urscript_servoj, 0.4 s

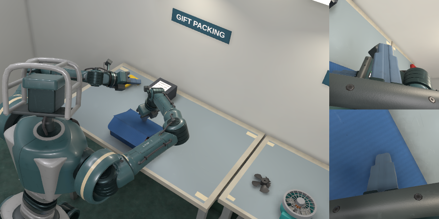R joints 101 17 -110 74 113 -58 -22, 558 -7 110, 10 34 -94, 95 -31 -2, 0. L joints 86 40 -75 117 36 -59 111, 561 45 299, 84 -42 -34, -6 -70 72, 0. Torso joints 344. Base. Camera -525 -781 1312, 65 40 -65, 58 -81 9
servoj([1.7577, 0.2984, -1.9236, 1.2932, 1.9808, -1.0057, -0.3761]) # right
rq_move(255) # right
servoj([1.4997, 0.6993, -1.3124, 2.0394, 0.6225, -1.0277, 1.9315]) # left
rq_move(255) # left
set_torso([0.344])
set_base([0.000, 0.000, 0.0000])

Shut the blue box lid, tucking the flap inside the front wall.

servoj([1.7730, 0.2861, -1.9189, 1.2572, 2.0084, -1.0301, -0.4011]) # right
servoj([1.6933, 0.6016, -1.3702, 2.1874, 0.7551, -1.2575, 1.8022]) # left
set_base([0.000, 0.000, 0.0001])
